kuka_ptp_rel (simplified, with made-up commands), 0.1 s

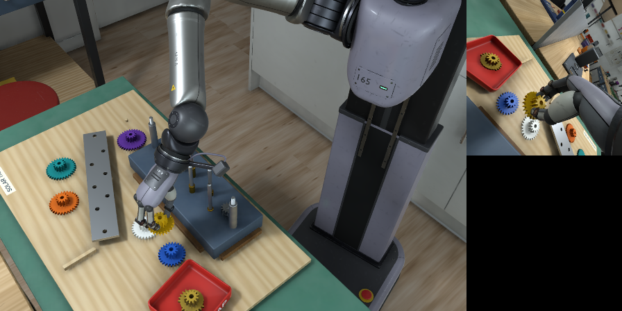R joints 122 42 38 99 -111 -41 75, 582 -190 971, 1 0 -100, 99 -12 1, 18, tips 12 23 104, 20 54 105, 5 55 105, -8 34 49. Torso joints 815. Base. Camera 928 239 1730, -54 -40 -74, -60 80 1

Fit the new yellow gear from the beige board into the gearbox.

PTP_REL {A1 3.57, A2 1.29, A3 -0.22, A4 4.21, A5 0.65, A6 -2.73, A7 1.04}
GRIP(2.9)
SET_thumb({thumb_x -0.1, thumb_y 1.1, thumb_z -0.5})
